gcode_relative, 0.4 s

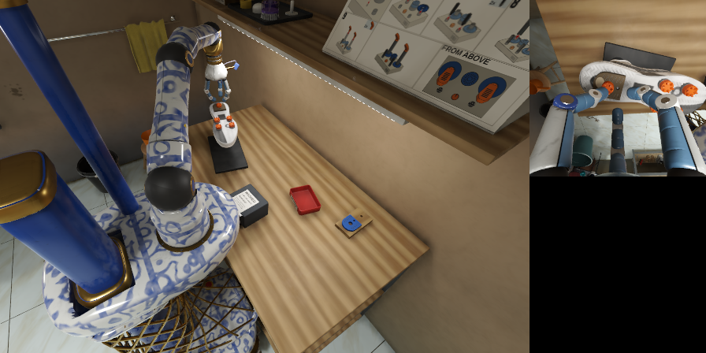R 411 503 254, 1 0 -100, -56 -83 -1, 32, tips 0 -24 146, 21 12 147, -21 12 147. Base. Camera 30 -457 807, 38 58 -72, 85 -53 1

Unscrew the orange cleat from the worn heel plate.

G91 G1 X0.6 Y15.3 Z-19.0 A0.0 B0.0 C0.0 S32.5
